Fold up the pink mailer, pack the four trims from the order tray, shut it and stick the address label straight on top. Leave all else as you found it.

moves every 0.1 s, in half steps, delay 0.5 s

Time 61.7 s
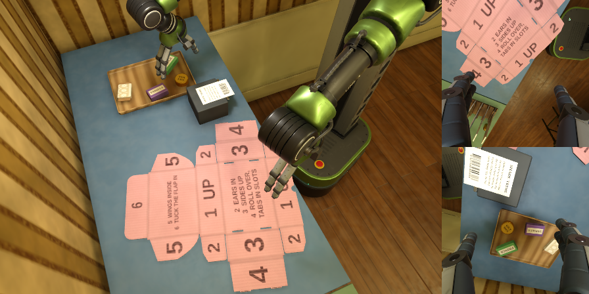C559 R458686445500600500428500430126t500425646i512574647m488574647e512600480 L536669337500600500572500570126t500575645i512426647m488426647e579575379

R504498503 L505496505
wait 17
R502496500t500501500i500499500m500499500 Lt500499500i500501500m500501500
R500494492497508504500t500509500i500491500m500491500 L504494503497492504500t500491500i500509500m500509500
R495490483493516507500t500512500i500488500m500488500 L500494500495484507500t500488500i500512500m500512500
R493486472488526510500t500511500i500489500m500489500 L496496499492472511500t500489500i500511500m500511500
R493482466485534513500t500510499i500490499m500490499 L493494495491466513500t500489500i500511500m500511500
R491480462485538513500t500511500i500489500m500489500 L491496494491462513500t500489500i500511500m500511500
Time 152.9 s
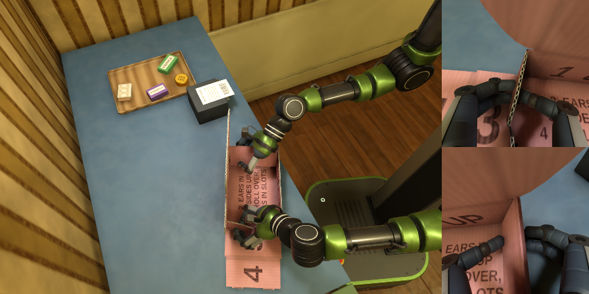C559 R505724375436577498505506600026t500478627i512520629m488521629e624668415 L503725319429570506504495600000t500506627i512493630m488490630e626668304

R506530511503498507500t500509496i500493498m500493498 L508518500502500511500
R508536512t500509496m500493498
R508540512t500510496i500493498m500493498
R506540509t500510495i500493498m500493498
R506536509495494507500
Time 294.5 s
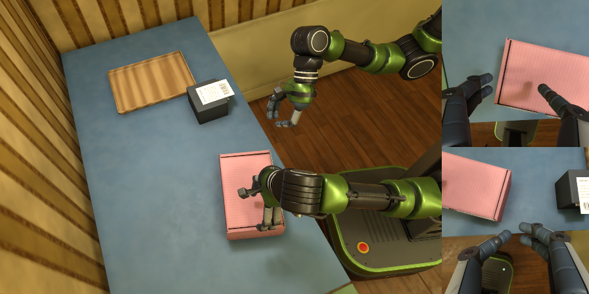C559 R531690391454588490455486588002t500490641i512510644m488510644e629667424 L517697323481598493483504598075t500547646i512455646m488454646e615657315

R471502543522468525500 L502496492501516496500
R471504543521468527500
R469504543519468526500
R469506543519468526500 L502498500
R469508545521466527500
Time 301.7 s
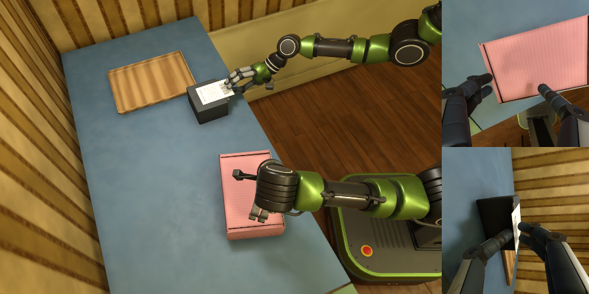C559 R500710439408514462487401494005t500489646i512511647m488511647e629662433 L518695329488599500524503597075t500547646i512455646m488454646e606651312

R513480505501500496500t500503498
R525468509504500493500m500497499
R536456513504500491500
R544438517504500489500
R546422517505500487500
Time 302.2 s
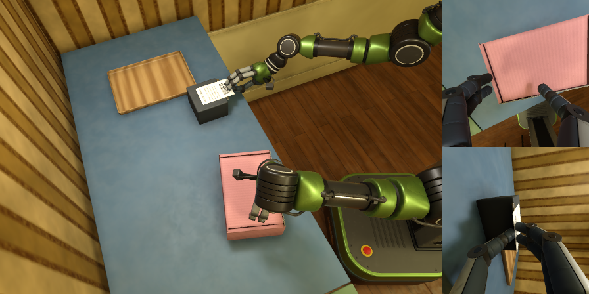C559 R500710439408514462487401494000t500493646i512508647m488508647e629662433 L518695329488599500524503597075t500547646i512455646m488454646e606651312

R544408517507500483500
R538406514507500483500
R525430509507500487500
hold
hold
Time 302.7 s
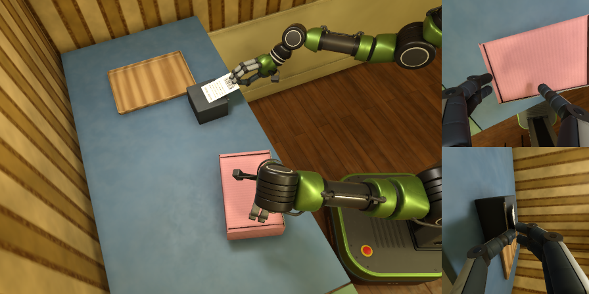C559 R507701441410521463481402492000t500493645i512508646m488507646e636664432 L518695329488599500524503597075t500547646i512455646m488454646e606651312

hold
hold
R503494472500502500500 L499500494500498500500t500492500i500509500m500509500
R507492442500504500500 L496500487500496500500t500488500i500512500m500512500
R512488411500508498500 L492502478500494500500t500488500i500512500m500512500
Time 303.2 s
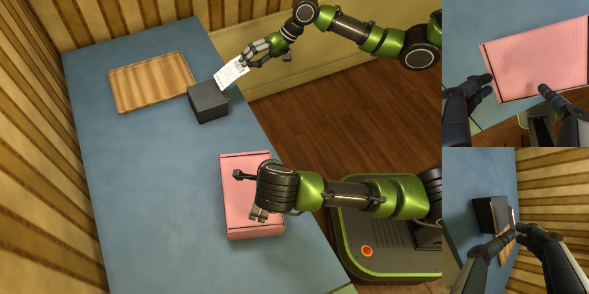C559 R513687444412531464471405488000t500493645i512508646m488507646e637665432 L518695329488599500524503597075t500547646i512455646m488454646e606651312

R513486393500510498500 L489502473500492500500t500488500i500512500m500512500
R513486382501510496500 L486502469500492500500t500489500i500511500m500511500
R514488380501510496500 L486504467500492500500t500494499i500505500m500505500
R512490378501510496500 L486504469500492500500t500497500i500502500m500502500
R513494374501510496500 L489502473500492500500t500495499i500503500m500503500
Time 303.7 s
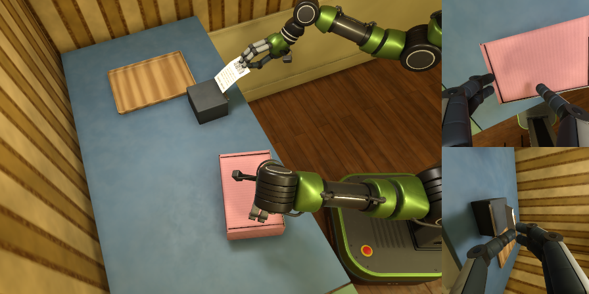C559 R513686438412532465471405488000t500493645i512508646m488507646e639666429 L517695328489599500522503597060t500539646i512463646m488462646e606651311

R514498370501510496500 L490500478500492500500t500488497i500509498m500509498
R514498368501510496500 L493500484t500497500i500502500m500502500
R516500367501510496500 L498500491t500492498i500507499m500507499
R514500366501510496500 L501500496t500506502i500497501m500498501
R514500368501510496500
